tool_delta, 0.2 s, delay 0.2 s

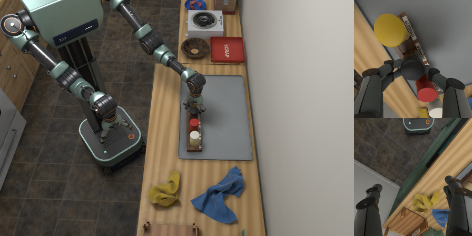R -292 1173 686, 0 100 0, 81 0 59, 126, tips 0 -75 146, 12 74 147, -12 74 147. L 80 1330 932, 0 100 0, 86 0 -51, 40, tips 0 29 145, 12 -28 146, -12 -29 146. Base. Camera 2309, -1 83 55, 100 1 0

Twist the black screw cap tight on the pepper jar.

R500500500500500500500i500500500m500500500 L499500501500500504505t500503500i500497500m500497500 B500500500
